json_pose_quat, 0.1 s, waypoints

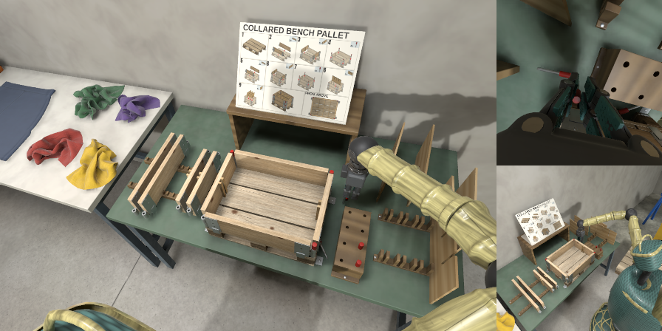R 758 -368 105, -1 0 -100, -99 13 1, 14. Base. Camera 139 -233 1062, 57 22 -79, 22 -97 -11
{"arm": {"position": [0.758, -0.368, 0.105], "rotation": [0.004, 0.659, -0.752, -0.001], "gripper": 0.014}, "base": [0.000, 0.000, 0.000]}

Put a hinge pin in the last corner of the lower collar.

{"arm": {"position": [0.725, -0.350, 0.112], "rotation": [0.000, 0.660, -0.751, -0.002], "gripper": 0.010}, "base": [0.000, 0.000, -0.001]}
